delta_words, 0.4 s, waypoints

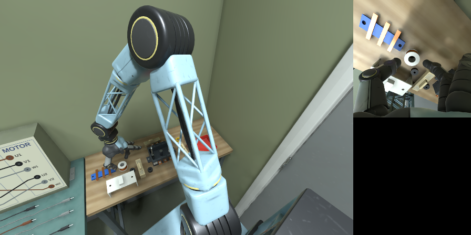R -309 732 468, 0 100 0, 55 0 84, 56, tips 0 -41 175, 30 122 159, 0 38 178, -30 122 159. Camera 1648, 0 66 75, 100 0 0

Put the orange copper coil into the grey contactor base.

R right 2 down 31 near 1 ccw 1 open 1t500500500i500503498m500501500r500503497
